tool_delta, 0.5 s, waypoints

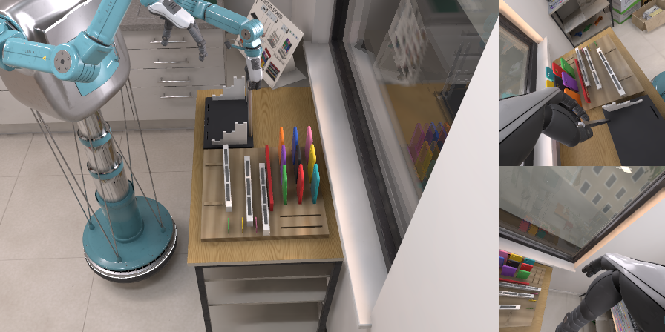R -172 715 1050, 0 100 0, 89 0 -46, 96, tips 15 -12 123, 21 106 124, 4 106 125. L -3 1163 1463, -17 91 37, -39 -41 83, 7, tips 15 -35 124, 21 -61 126, 4 -53 124. Base. Camera 1466, 0 75 67, 100 0 0

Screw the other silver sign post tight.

R499499500 L504502501499445625493t502487496i499510497m500501500 B500500500
